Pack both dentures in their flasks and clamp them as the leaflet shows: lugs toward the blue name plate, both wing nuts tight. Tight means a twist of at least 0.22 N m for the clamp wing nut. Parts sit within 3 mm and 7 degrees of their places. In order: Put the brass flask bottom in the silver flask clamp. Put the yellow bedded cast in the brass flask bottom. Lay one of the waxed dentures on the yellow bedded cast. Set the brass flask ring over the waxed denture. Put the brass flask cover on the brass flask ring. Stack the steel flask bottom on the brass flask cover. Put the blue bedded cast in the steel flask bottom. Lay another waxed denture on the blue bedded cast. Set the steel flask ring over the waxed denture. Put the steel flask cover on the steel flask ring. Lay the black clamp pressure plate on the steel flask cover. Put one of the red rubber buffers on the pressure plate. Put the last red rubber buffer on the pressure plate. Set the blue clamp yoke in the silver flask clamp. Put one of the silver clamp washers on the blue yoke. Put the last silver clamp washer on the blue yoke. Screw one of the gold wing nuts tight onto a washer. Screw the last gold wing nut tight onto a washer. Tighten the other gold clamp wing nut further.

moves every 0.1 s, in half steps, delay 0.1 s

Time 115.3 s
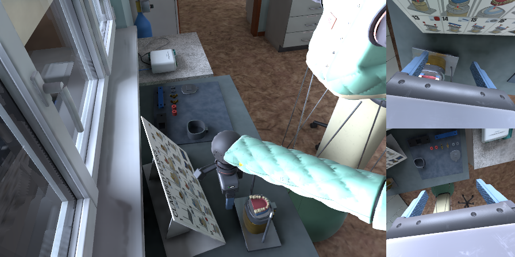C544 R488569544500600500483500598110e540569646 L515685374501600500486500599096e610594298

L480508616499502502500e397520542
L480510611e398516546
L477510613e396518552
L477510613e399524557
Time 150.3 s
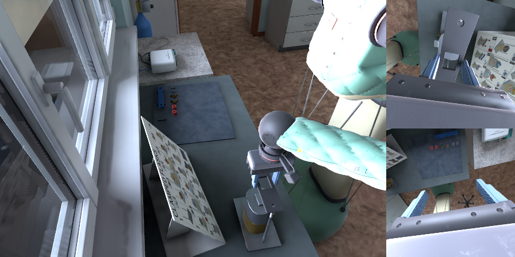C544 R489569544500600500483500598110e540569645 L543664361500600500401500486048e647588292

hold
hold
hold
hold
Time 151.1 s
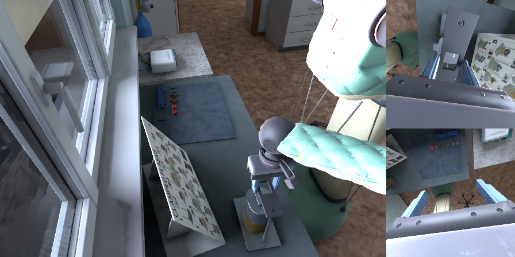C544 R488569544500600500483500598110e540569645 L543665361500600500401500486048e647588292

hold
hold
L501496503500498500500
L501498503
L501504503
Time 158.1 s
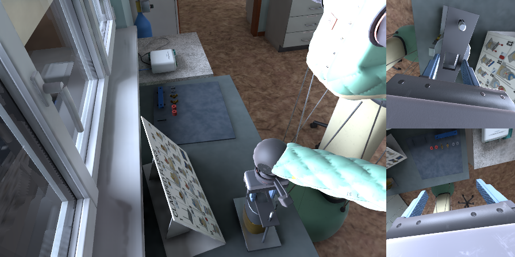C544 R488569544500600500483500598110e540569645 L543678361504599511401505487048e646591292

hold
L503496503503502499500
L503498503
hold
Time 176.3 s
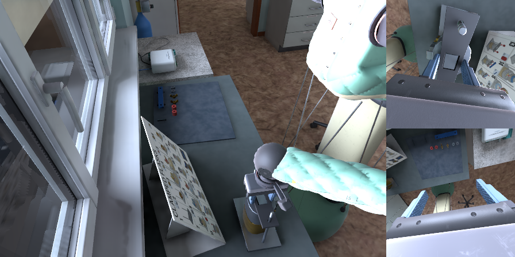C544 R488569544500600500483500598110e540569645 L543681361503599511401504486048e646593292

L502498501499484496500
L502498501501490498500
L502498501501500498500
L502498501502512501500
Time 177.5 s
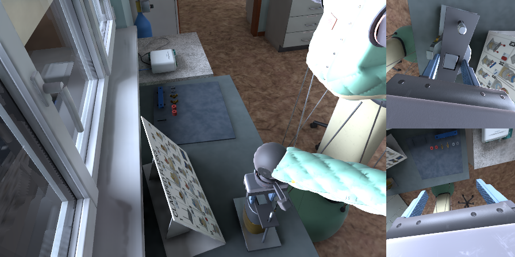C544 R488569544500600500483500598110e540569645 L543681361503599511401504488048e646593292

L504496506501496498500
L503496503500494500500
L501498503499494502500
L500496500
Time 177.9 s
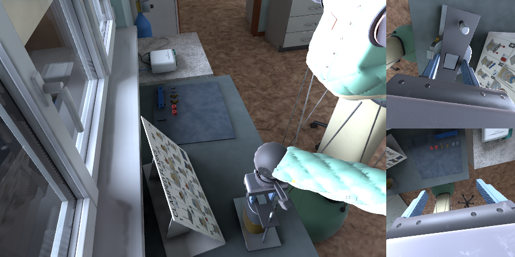C544 R488569544500600500483500598110e540569646 L543681361502599511401504486048e646593292

L500492500500498500500
L501490498500504500500
L500492500
L501496503500504500500
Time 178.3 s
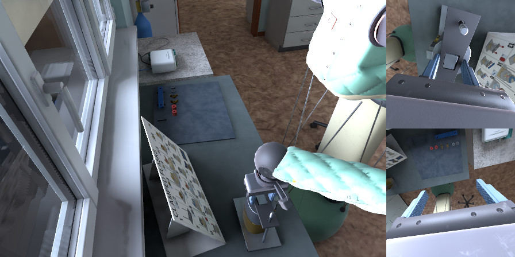C544 R488569544500600500483500598110e540569645 L543681361502599510401503486048e647593292

hold
L501498503
L501498503500500500500
L501498503500496500500
L501498503500494500500
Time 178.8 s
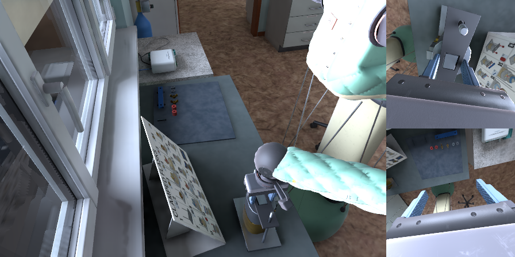C544 R488569544500600500483500598110e540569645 L543681361502599510401503486048e646593292

hold
L504496501
L504496501500502500500
L502498501500506500500
L501498503
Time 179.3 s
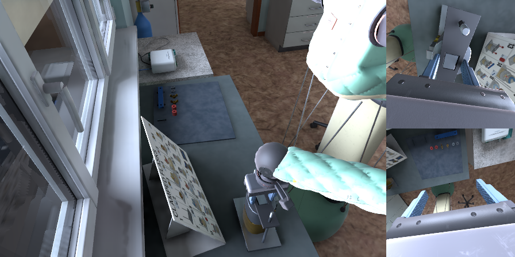C544 R488569544500600500483500598110e540569645 L543681361501599510401503485048e647593292

hold
L504498501
hold
hold
L503498499
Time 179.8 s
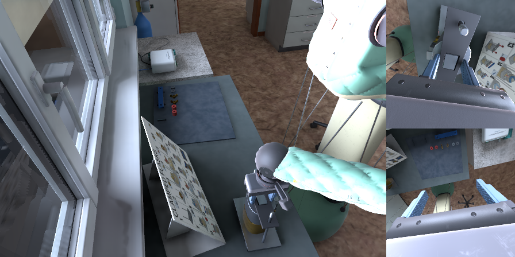C544 R488569544500600500483500598110e540569645 L543681361501599510401502487048e647593292

L503498497
hold
L501498496
hold
L501498498501500498500
L500498500501498498500
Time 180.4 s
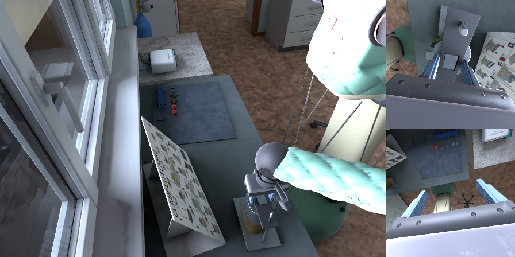C544 R488569544500600500483500598110e540569645 L543681361501599510401503487048e647593292

L499498502499496497500
L501498504
L503496505500500500500
L503496505500504500500
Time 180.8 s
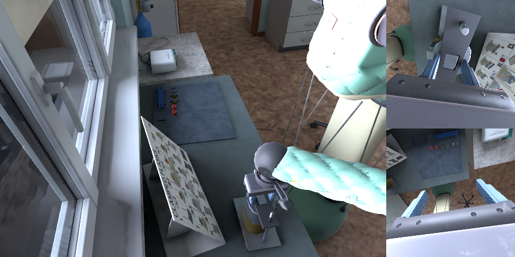C544 R488569544500600500483500598110e540569645 L543681361502599510401503485048e646593292

L505496504
hold
L501496503500502500500
hold
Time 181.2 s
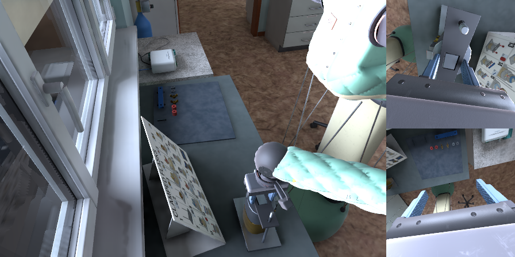C544 R488569544500600500483500598110e540569645 L543681361502599510401503487048e647593292

L503496503
L503498503500506500500
hold
L501496503
L503496503
hold
L503498503
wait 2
L503496503
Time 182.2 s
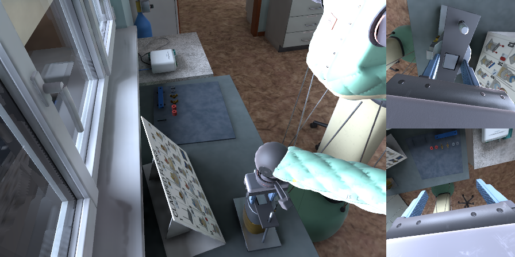C544 R488569544500600500483500598110e540569645 L543681361501599510401502487048e647593292

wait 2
L504498501
hold
L503496503
L502496501
L502498501
hold
L501498503
hold
L499496502
L501496503
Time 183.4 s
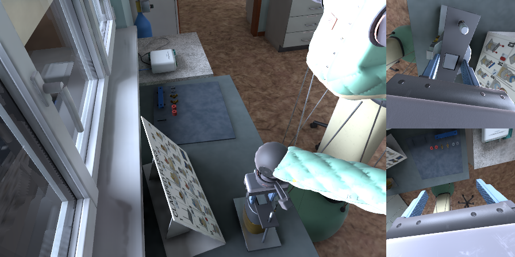C544 R488569544500600500483500598110e540569645 L543681361501599510401503487048e647594292

hold
L501498504
L503496505
L503496503
hold
L505496504
hold
L504498501
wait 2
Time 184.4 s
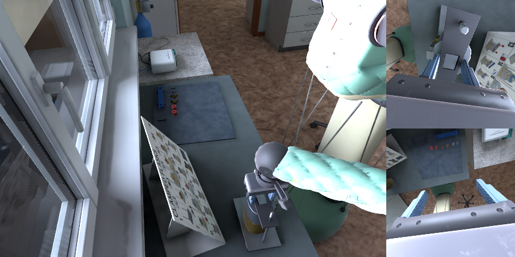C544 R488569544500600500483500598110e540569645 L543681361501599510401503487048e647594292

L504496499
L503498499
L500498500
hold
hold
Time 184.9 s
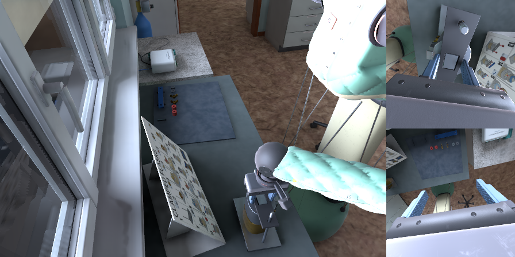C544 R488569544500600500483500598110e540569645 L543681361501599510401503487048e647594292

hold
L498496499
L497496501
L499498504
L501498504500502500500
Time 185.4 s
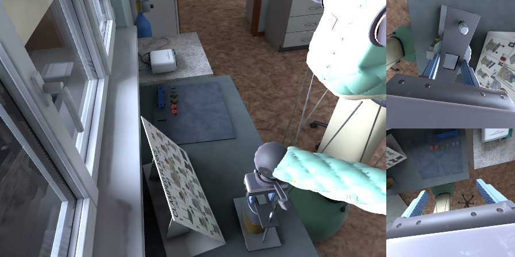C544 R488569544500600500483500598110e540569645 L543681361502599510401503487048e646594292

L503494503501496498500
L503492503501488498500
L506490502501486498500
L504490501500490500500
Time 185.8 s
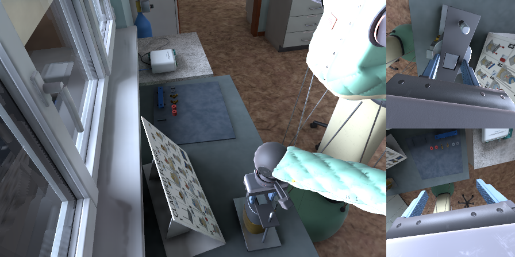C544 R488569544500600500483500598110e540569645 L543681361502599511401504484048e647594292

L504492501500498500500
L504494501499510502500
L504498501499514502500
L504500501
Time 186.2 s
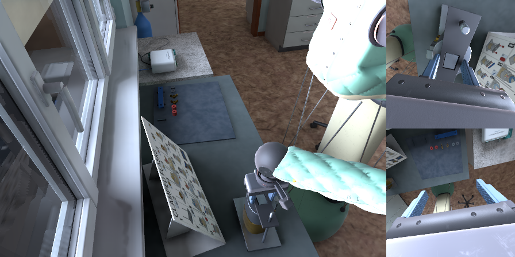C544 R488569544500600500483500598110e540569645 L543681361501599510401502487048e647594292

L506500502501504498500
L503500503499498497500
L503498503499490496500
L506498502
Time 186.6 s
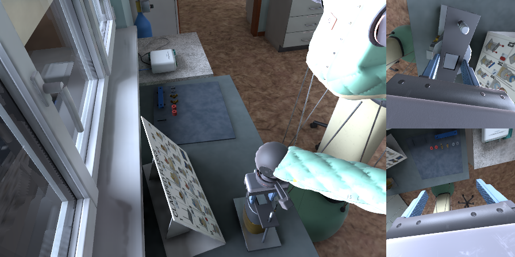C544 R488569544500600500483500598110e540569645 L543681361501599510401502486048e647594292

L506498500501492498500
hold
L507496498
L504494499501502498500
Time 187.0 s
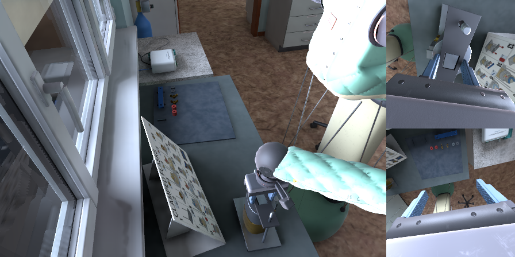C544 R488569544500600500483500598110e540569645 L543681361501599510401503484048e647594292

L503492499501510498500
L500490500500510500500
L499492502
L499494502500502500500
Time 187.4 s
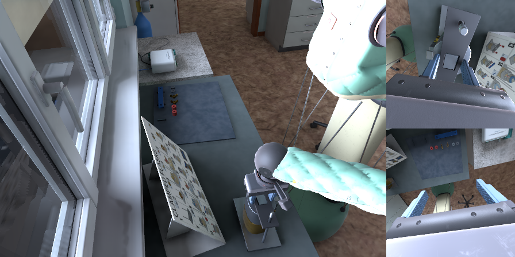C544 R488569544500600500483500598110e540569645 L543681361502599511401503487048e647594292

L501494503500500500500
hold
hold
hold
L499498502500500500514
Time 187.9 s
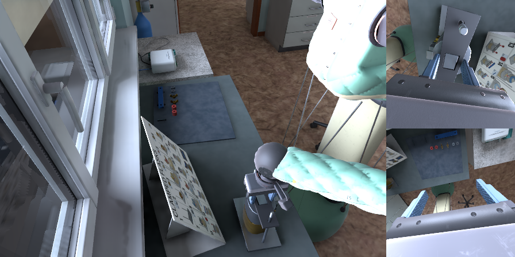C544 R488569544500600500483500598110e540569645 L543681361502599511401503487048e647594292

L499498502500498500505
hold
hold
hold
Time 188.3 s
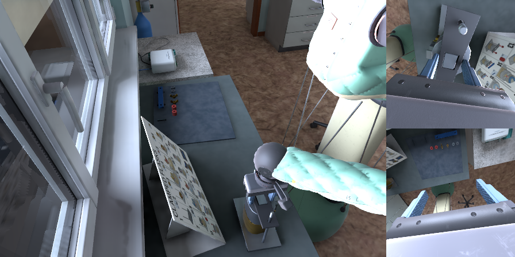C544 R488569544500600500483500598110e540569645 L542681361502599511401504486053e646594292

L504496501
L504494501
L502484501
L502480501
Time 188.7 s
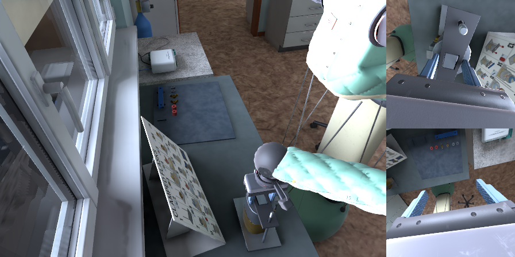C544 R488569544500600500483500598110e540569645 L543680361502599511401504486053e647594292

L502484501
hold
hold
L501466503498500499485
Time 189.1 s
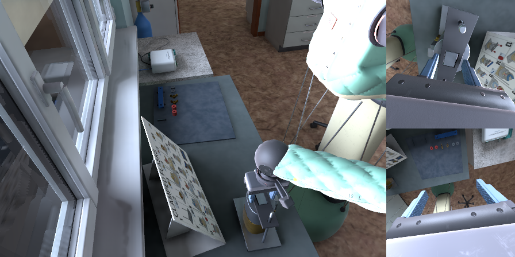C544 R488569544500600500483500598110e540569645 L543679361502599511401504486053e647593292

L501434504
L496416513
L489424528
L473444554497500501500
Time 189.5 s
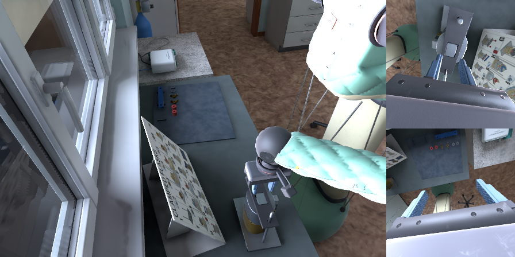C544 R488569544500600500483500598110e540569645 L541665363502599510401503486038e647591292

L459474577
L451498595e378520518
L447510601498502499500e367520525
L449516603e367526532
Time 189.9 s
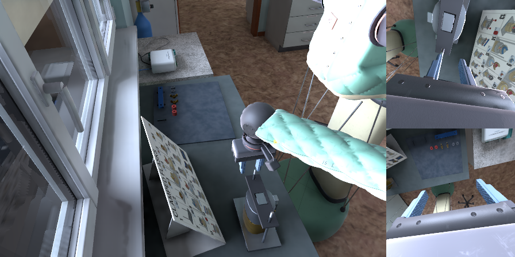C544 R488569544500600500483500598110e540569645 L531663380502600508401503486038e626594294

L451518602497500501500e372530537
L452520598e379532542
L449524601e376530549
L451528597499502502500e380530557
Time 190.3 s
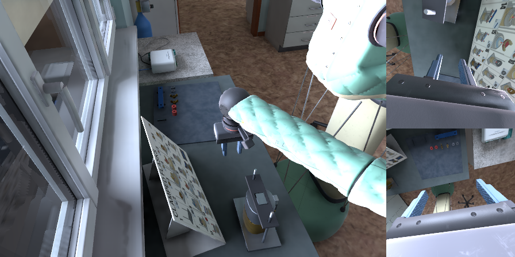C544 R488569544500600500483500598110e540569645 L521668401502600507401503486038e602600302

L451528597497502501500
L451528597
L451526597499500502500
L451526595499500502500e400528572
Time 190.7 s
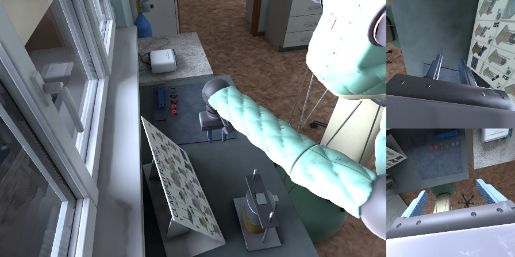C544 R488569545500600500483500598110e540569645 L509674421502600506401503487038e580606314

L451526595497500501500e403528577
L451526595e408528581
L451528595e412528587
L451528595499500502500
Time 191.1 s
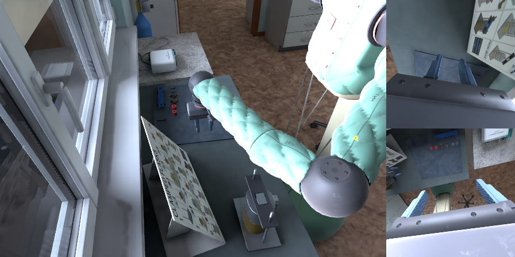C544 R488569545500600500483500598110e540569646 L498681441502600504401502487038e560611330

L452528594
L451528597497500501500
L450528593
L450526593499502504500e434520602
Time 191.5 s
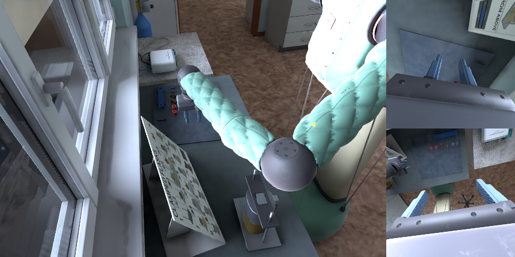C544 R488569545500600500483500598110e540569645 L487687461502600503401502487038e546617349

L451526595499502504500
L451526595
L451528597499500502500
L450526593
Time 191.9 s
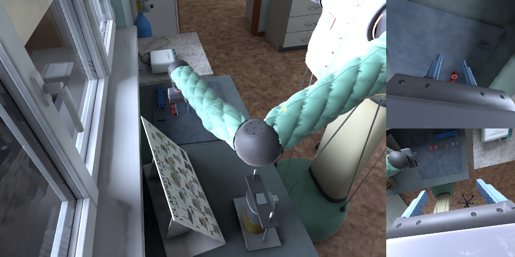C544 R488569545500600500483500598110e540569645 L477693481501600501401501488038e535621369

L450528593497500501500e456516618
L453532590
L458536581
L473542554499500502500
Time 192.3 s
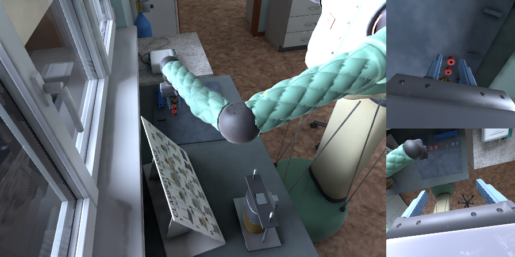C544 R488569545500600500483500598110e539569645 L466701500501600500401501488038e527624391

L487538527
L496522505
L501508498
hold
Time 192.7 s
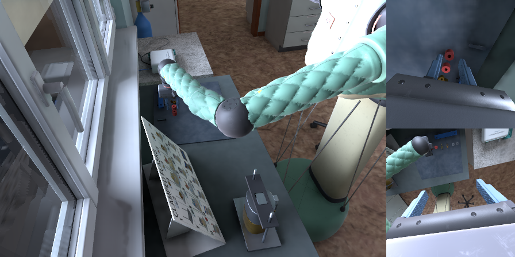C544 R488569544500600500483500598110e539569645 L464706504501600500401501488038e527627396

hold
hold
hold
L501496496
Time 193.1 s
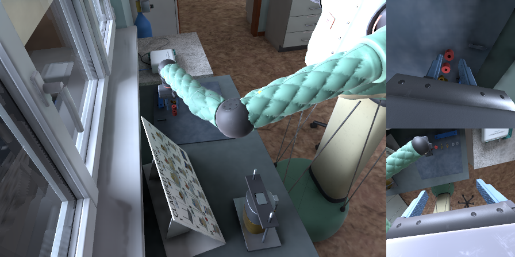C544 R488569545500600500483500598110e539569645 L464707504500600500401500488038e527627396

hold
hold
hold
hold
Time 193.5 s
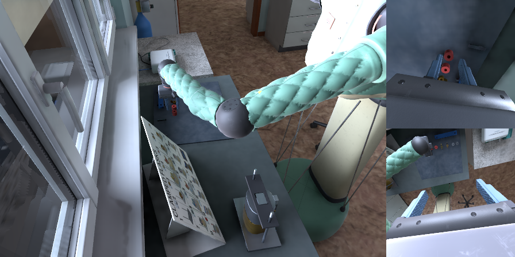C544 R488569545500600500483500598110e539569645 L464706504500600500401500488038e527627396

hold
L506518500
L510536501
L510542501
L506532500e501516522
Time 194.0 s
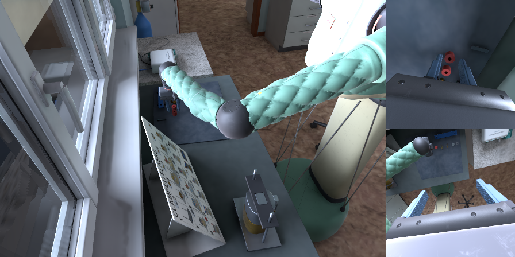C544 R488569545500600500483500598110e539569645 L465712504500600500401500488038e528631397

L504516499e501510517
L503502499e499506516
L503498499
hold
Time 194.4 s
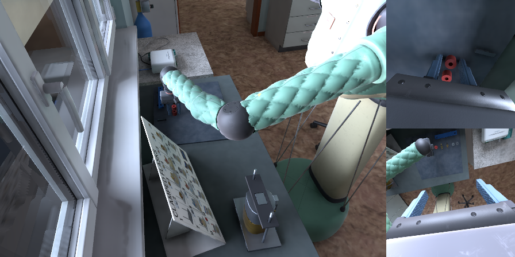C544 R488569545500600500483500598110e539568645 L465715504500600500401500488038e528631397

L503496499500500500462
hold
hold
hold
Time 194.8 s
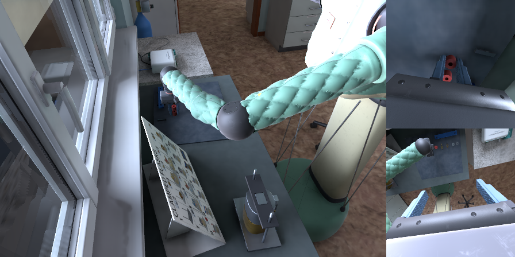C544 R488569545500600500483500598110e539568645 L465715504501600500401501488023e528631397

hold
hold
L506468489
L512442477
L525432449
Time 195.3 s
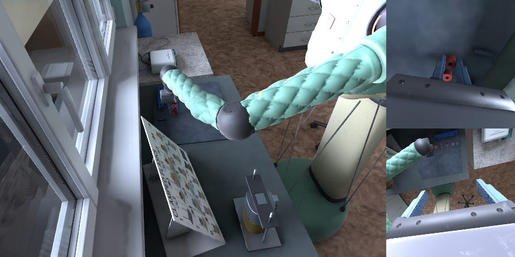C544 R488569545500600500483500598110e539568645 L466710502500600500401500488023e528629394

L541440423
L549452405e523474406
L554462396
L553468393
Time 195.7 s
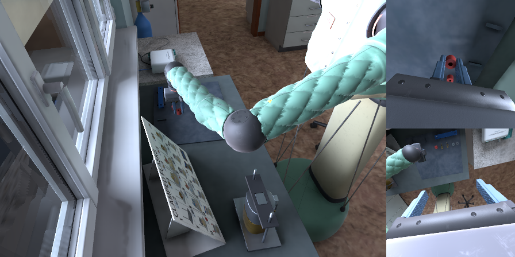C544 R488569544500600500483500598110e539569645 L475700484500600500401500488023e533623373

L551468397
L552468395
L554468396e549478409
L554468396e553474410
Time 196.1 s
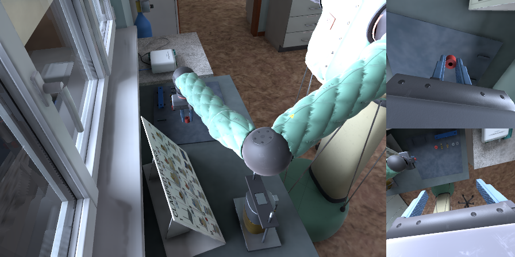C544 R488569545500600500483500598110e540569645 L486694463500600500401500488023e544619352

L554468396e559476412
L553468393e565478414
L552468395e568478417
L553468393e574476417
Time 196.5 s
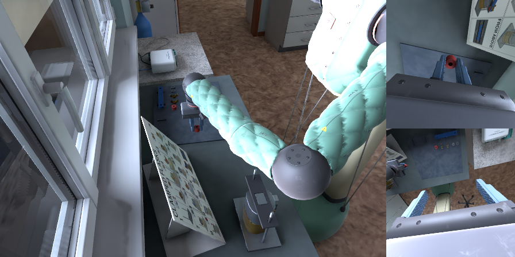C544 R488569545500600500483500598110e540569645 L495688445500600500401500488023e554614338

L554468396e577476422
L554468396e582474424
L555468394e587476428
L551468397e587474434
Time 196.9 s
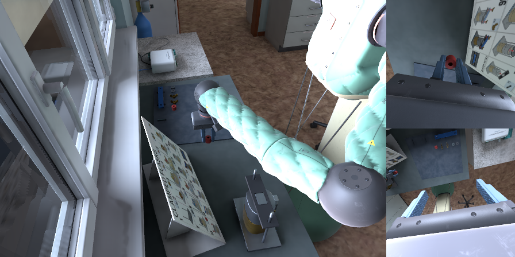C544 R488569545500600500483500598110e540569646 L507681421500600500401500488023e577607316

L551468397e590474439
L552468395e596470441
L553468398500500500500
L553468398
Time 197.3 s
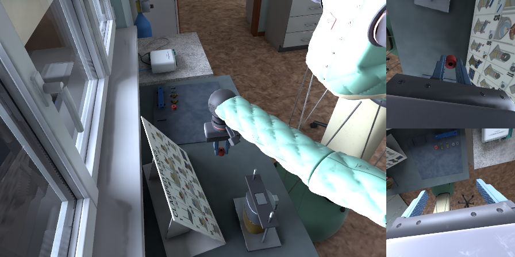C544 R488569544500600500483500598110e540569646 L517676402500600500401500488023e592602306

L552468395
L551468397
L551468399
L553468398
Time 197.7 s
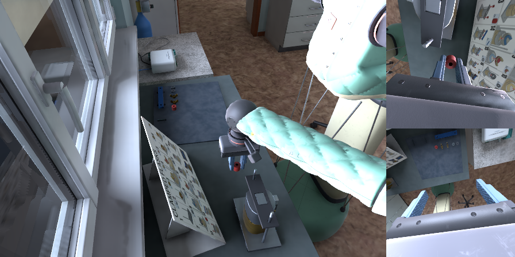C544 R488569544500600500483500598110e540569645 L529669378500600500401500488023e622595295

L553466398
L553468400
L550470401
L549474405
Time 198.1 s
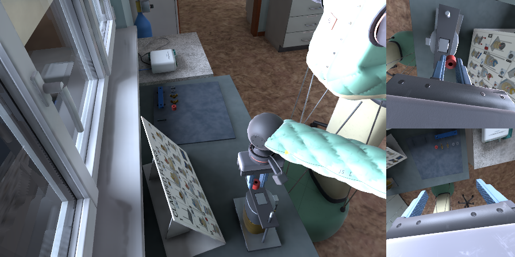C544 R488569544500600500483500598110e540569645 L539663357500600500401500488023e647590292

L544482413
L533502439
L520518465
L509518486
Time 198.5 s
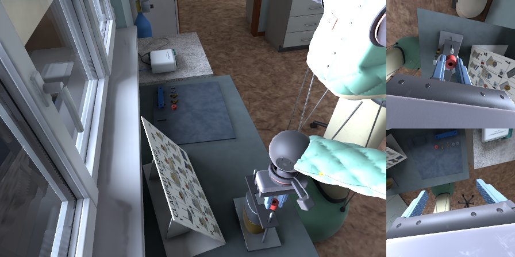C544 R489569544500600500483500598110e540569645 L546662344500600500401500488023e659588292

hold
hold
hold
hold
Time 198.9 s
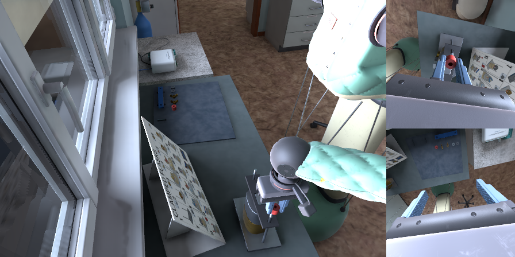C544 R488569544500600500483500598110e540569645 L546664343500600500401500488023e661588292

hold
L501496504
L501496504
L501496504
